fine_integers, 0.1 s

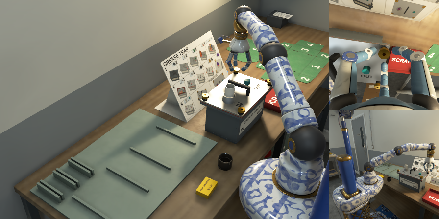R 528 -421 205, 1 0 -100, -35 -94 0, 42, tips 0 -28 147, 25 15 147, -25 15 147. Base. Camera -134 973 1057, 50 -64 -59, -79 -61 -1
52776,-42066,20491,30907,-5531,129,4180,0,-2812,14666,2538,1480,14659,-2520,1473,14662,0,0,0

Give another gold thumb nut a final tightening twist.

52685,-42077,19564,30907,-5536,126,1986,0,-1612,14666,1538,880,14659,-1520,874,14662,3,-16,0
